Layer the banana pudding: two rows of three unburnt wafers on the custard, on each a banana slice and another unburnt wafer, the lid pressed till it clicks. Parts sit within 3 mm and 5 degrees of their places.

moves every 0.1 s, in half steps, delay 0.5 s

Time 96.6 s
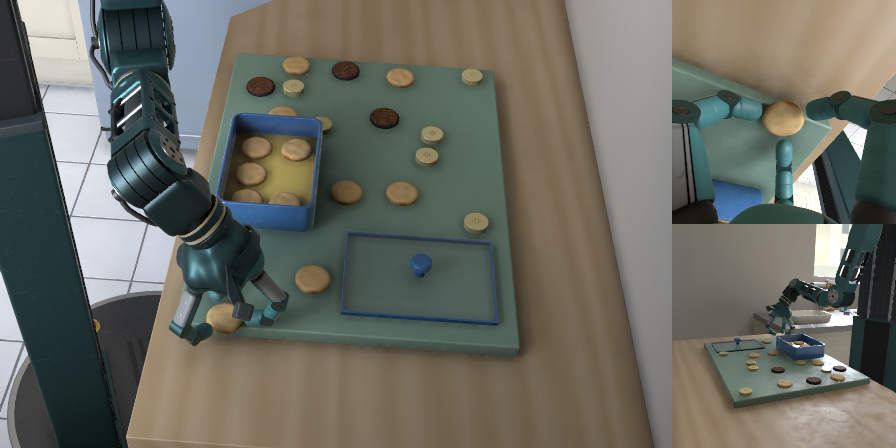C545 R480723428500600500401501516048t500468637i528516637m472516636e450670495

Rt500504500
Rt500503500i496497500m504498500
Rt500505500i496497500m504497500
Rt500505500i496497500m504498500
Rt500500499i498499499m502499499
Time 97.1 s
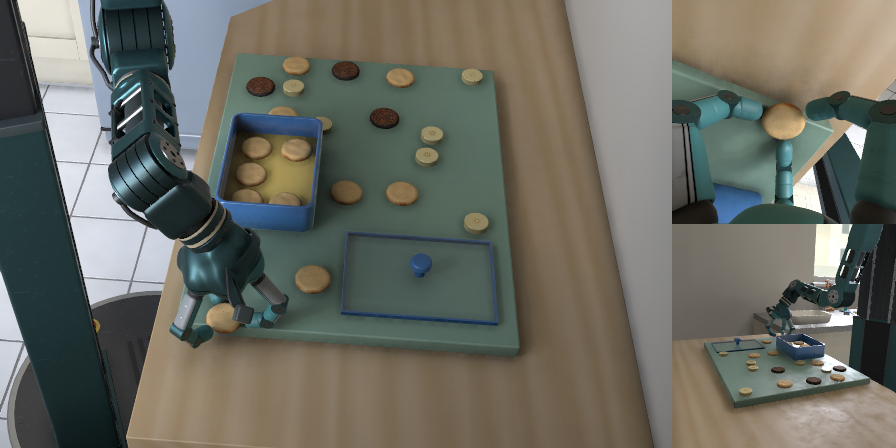C545 R480725428501600500401501516047t500468637i528516637m472516636e450670496

Rt500501498i496498497m504498497
R500502500502500501500i496498497m504498497
R500496500t500502499m503498498
R502486501t500503499
R502468510t500503500i497498500m502499500
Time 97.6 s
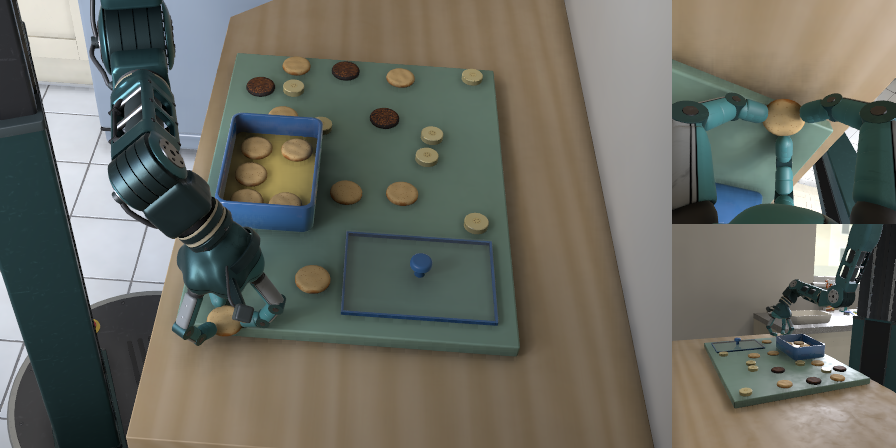C545 R480724428501600499401501516035t500474637i522513637m478513637e450670496

R506454521498500499500i498499500m502499500
R513452550499500492500t500503502i498499502m502499502
R519456576499500483500t500504501i498499502m502499502
R524466596497500476500t500504501i498499502m502499502
R519480576497500479500t500504501i496498501m503498501
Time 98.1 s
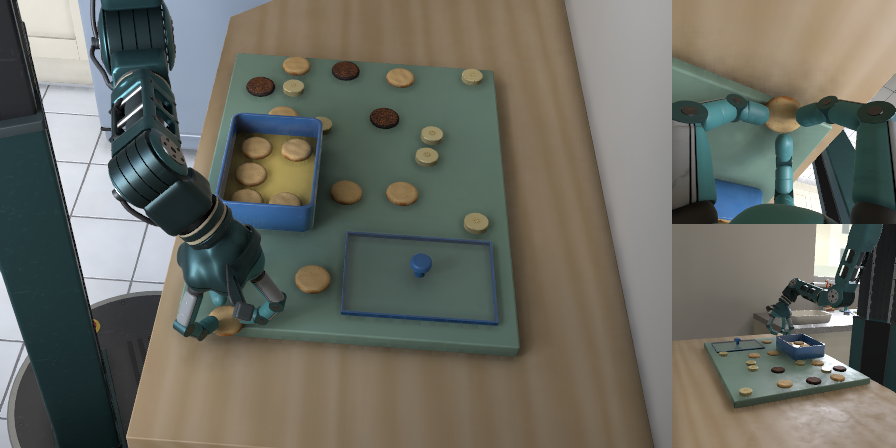C545 R481722428500600500401500517028t500476635i519511634m481511634e450670495

R509492536t500504500i496498500m504498500
Rt500504500i496497500m504497500
R501502496t500504500i495497500m504497500
Rt500504500m504498500
Rt500504500i495497500m504497500
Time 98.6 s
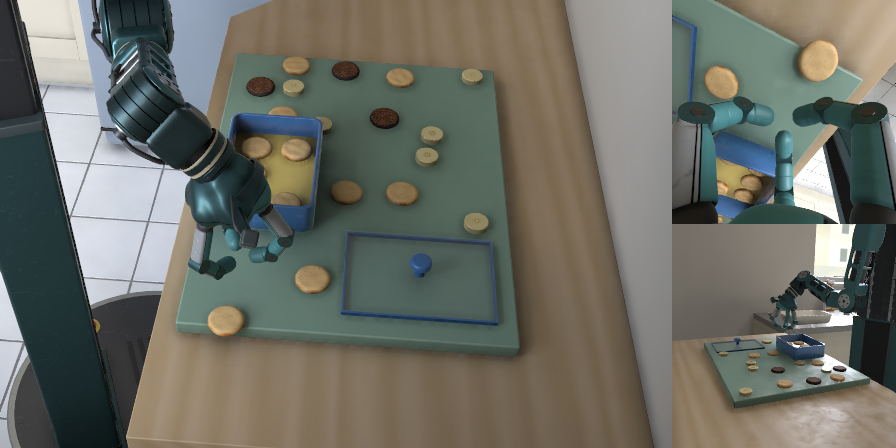C545 R485711445513599497402513516021t500481636i516509636m484509636e448673509

Rt500504500i495497500m505497500
Rt500505500i495497500
Rt500505500m505497500
R500496497t500495500i507504499m495503499
R500490494t500488500i512507499m490506499
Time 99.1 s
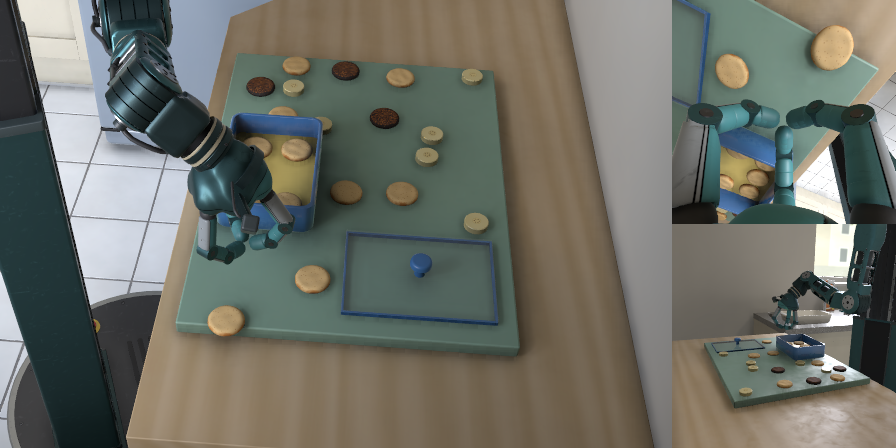C545 R486711446515599498403515516008t500487636i510506637m489506637e447674513

R496488486500500503500t500484500i516509499m485509499
R492494469501500508500t500482500i517510500m483510500
R486510452503500513500t500487500
R483536436503500515500
R482550435503500515500
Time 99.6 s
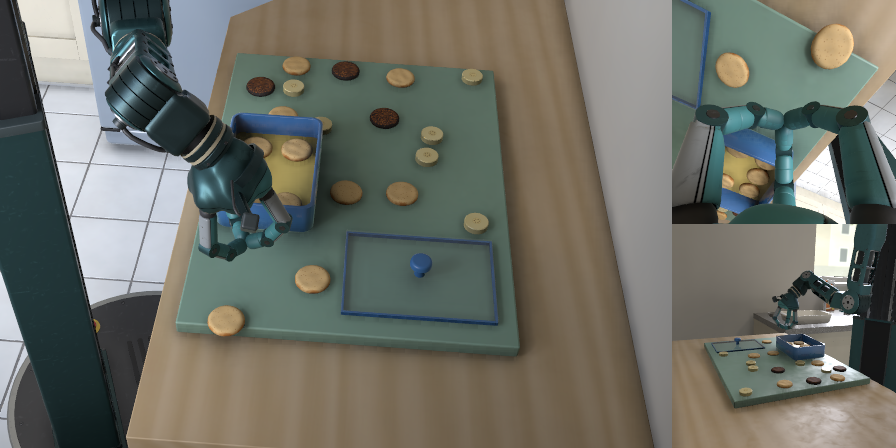C545 R486710446515599497403515516004t500489637i509505637m491505637e447674513

R485550446501500511500
R490538463501500508500
R494526482
R498516493
R500508500499500502500
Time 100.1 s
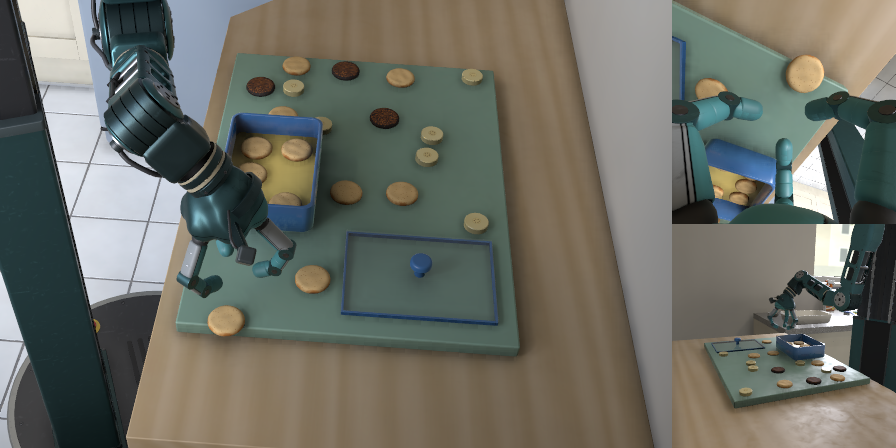C545 R482714435506600499402506517046t500468637i527516637m473516637e449672503

R500502500
hold
hold
R502498494
R505500488
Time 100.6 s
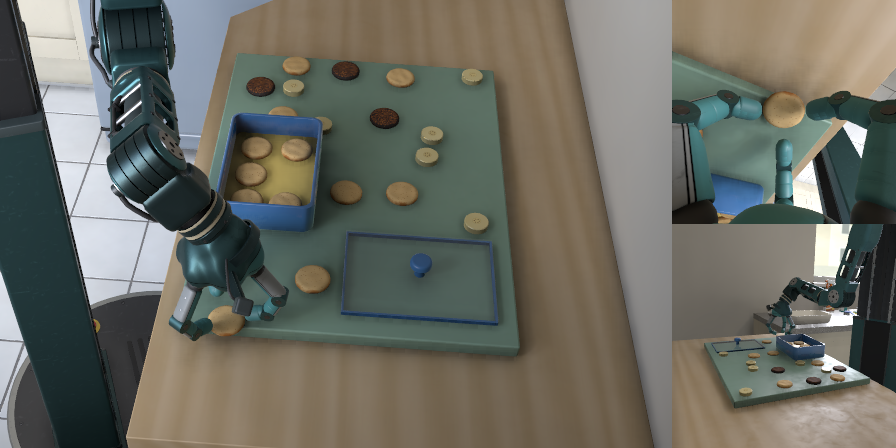C545 R480722429501600500401501517048t500468637i528516637m472516637e450670496

R503506490
R501512496
R500512500
R500508500
hold
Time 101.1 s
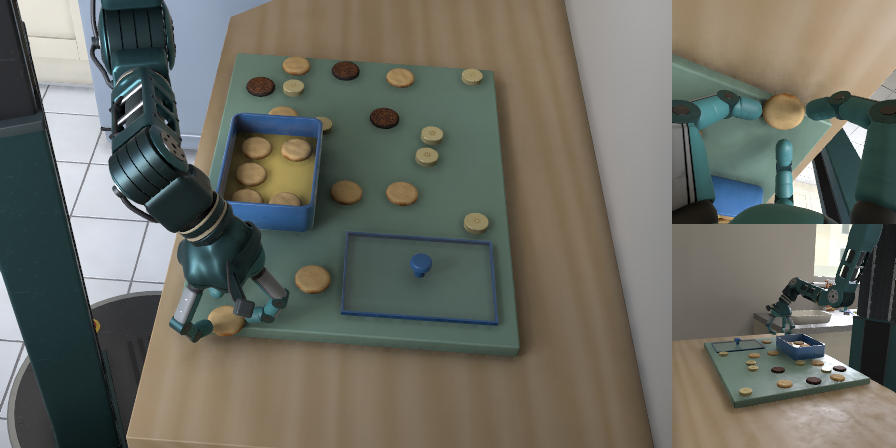C545 R481722428500600500401500517048t500468637i528516637m472516637e450670496

R500502500
Rt500502500i498499500m502499500
Rt500505500i496498500m504497500
hold
Ri495497500m504497500
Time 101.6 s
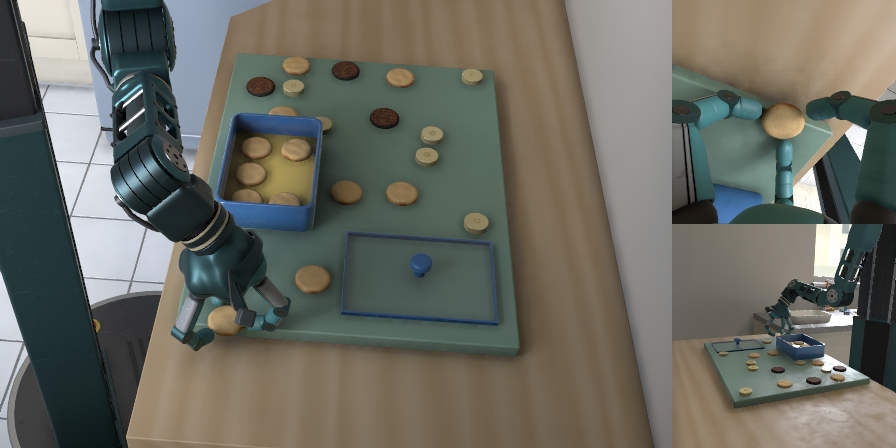C545 R481724427500600500401500516048t500468637i528516637m472516637e450670494

Rt500505500i495497500m504497500
Rm504497500
Rt500501498i498499498m502499498
Rt500503497i495497496m505497497
R500500500
R500494503t500503499
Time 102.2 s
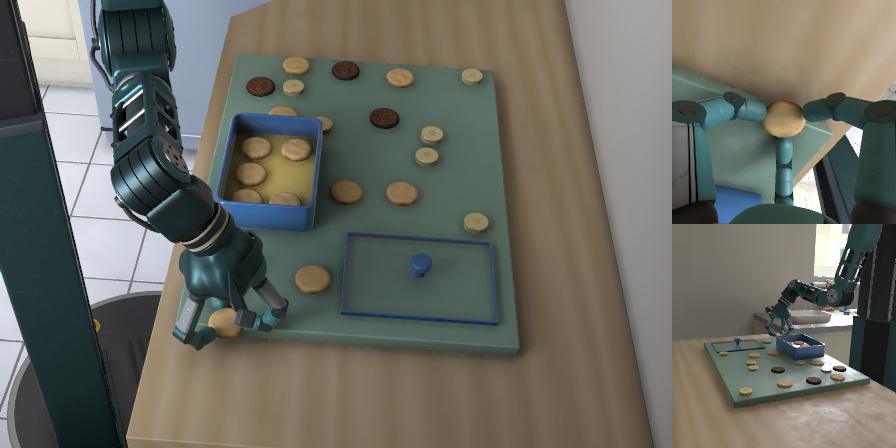C545 R481725427500600500401500517039t500472637i524514637m476514637e450670494

R500488506
R504474517t500502500i498499500m502499500
R508462531500500497500t500502500i498499500m502499500
R514458558497500487500t500503501i498499502m502499502
R518462581497500479500t500504501m502499502
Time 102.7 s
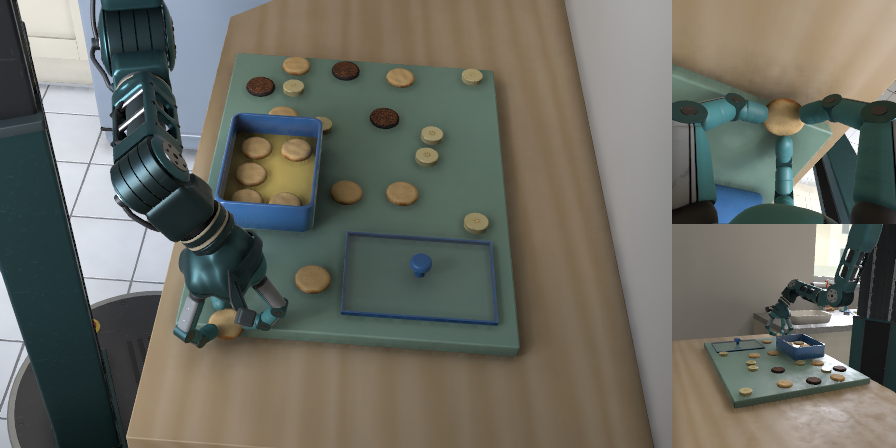C545 R481724427500600500401500517033t500474636i521512635m479512635e451670494

R521470590497500476500t500504501i498499502m503499502
R515482560t500504501i497498501m504498501
Rt500504500i496498500m504498500
Rt500504500i496498500m505497500
Rt500504500i496498500m505497500
